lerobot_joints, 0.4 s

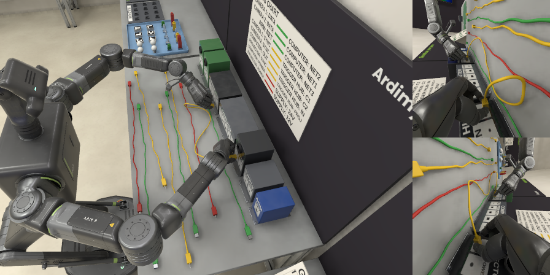R joints 105 33 -104 78 115 -28 -78, 672 -76 931, 69 7 -72, -10 100 0, 2, tips 19 36 124, 16 59 125, 6 46 62, -10 43 56, -22 42 51. L joints 98 52 -93 81 119 -38 -94, 659 229 931, 71 -3 -70, 5 100 0, 3, tips 16 -34 124, 17 -59 125, 7 -45 62, -10 -43 56, -22 -42 51. Torso joints 212. Base. Camera 430 -623 1777, 15 61 -78, 97 -23 0
{"right_j1.pos": 105.0, "right_j2.pos": 33.0, "right_j3.pos": -104.3, "right_j4.pos": 78.1, "right_j5.pos": 114.6, "right_j6.pos": -28.0, "right_j7.pos": -77.6, "right_grip.pos": 2, "right_thumb_x.pos": 18.9, "right_thumb_y.pos": 35.6, "right_thumb_z.pos": 123.8, "right_index_x.pos": 16.3, "right_index_y.pos": 59.4, "right_index_z.pos": 125.0, "right_middle_x.pos": 6.5, "right_middle_y.pos": 45.5, "right_middle_z.pos": 62.4, "right_ring_x.pos": -10.3, "right_ring_y.pos": 42.7, "right_ring_z.pos": 55.7, "right_little_x.pos": -22.1, "right_little_y.pos": 41.9, "right_little_z.pos": 50.9, "left_j1.pos": 97.8, "left_j2.pos": 51.7, "left_j3.pos": -92.5, "left_j4.pos": 80.8, "left_j5.pos": 118.8, "left_j6.pos": -37.7, "left_j7.pos": -94.2, "left_grip.pos": 3, "left_thumb_x.pos": 15.8, "left_thumb_y.pos": -34.0, "left_thumb_z.pos": 123.9, "left_index_x.pos": 16.8, "left_index_y.pos": -59.3, "left_index_z.pos": 125.2, "left_middle_x.pos": 6.5, "left_middle_y.pos": -44.8, "left_middle_z.pos": 62.4, "left_ring_x.pos": -10.3, "left_ring_y.pos": -43.1, "left_ring_z.pos": 56.2, "left_little_x.pos": -22.0, "left_little_y.pos": -41.9, "left_little_z.pos": 51.1, "t1.pos": 212.0, "forward.pos": 0.0, "left.pos": 0.0, "turn_left.pos": 0.0}

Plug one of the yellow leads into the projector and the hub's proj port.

{"right_j1.pos": 104.4, "right_j2.pos": 32.6, "right_j3.pos": -103.6, "right_j4.pos": 76.4, "right_j5.pos": 114.9, "right_j6.pos": -28.1, "right_j7.pos": -78.9, "right_grip.pos": 0, "right_thumb_x.pos": 20.0, "right_thumb_y.pos": 67.6, "right_thumb_z.pos": 107.8, "right_index_x.pos": 22.2, "right_index_y.pos": 26.8, "right_index_z.pos": 107.6, "right_middle_x.pos": 6.5, "right_middle_y.pos": 45.6, "right_middle_z.pos": 62.3, "right_ring_x.pos": -10.3, "right_ring_y.pos": 42.5, "right_ring_z.pos": 55.8, "right_little_x.pos": -21.4, "right_little_y.pos": 41.1, "right_little_z.pos": 51.6, "left_j1.pos": 98.1, "left_j2.pos": 53.6, "left_j3.pos": -93.0, "left_j4.pos": 84.1, "left_j5.pos": 117.3, "left_j6.pos": -36.7, "left_j7.pos": -92.2, "left_grip.pos": 0, "left_thumb_x.pos": 16.5, "left_thumb_y.pos": -50.3, "left_thumb_z.pos": 119.2, "left_index_x.pos": 18.7, "left_index_y.pos": -43.5, "left_index_z.pos": 119.3, "left_middle_x.pos": 6.5, "left_middle_y.pos": -44.8, "left_middle_z.pos": 62.7, "left_ring_x.pos": -10.4, "left_ring_y.pos": -43.3, "left_ring_z.pos": 56.0, "left_little_x.pos": -21.5, "left_little_y.pos": -41.5, "left_little_z.pos": 51.1, "t1.pos": 211.9, "forward.pos": 0.1, "left.pos": 0.0, "turn_left.pos": 0.0}
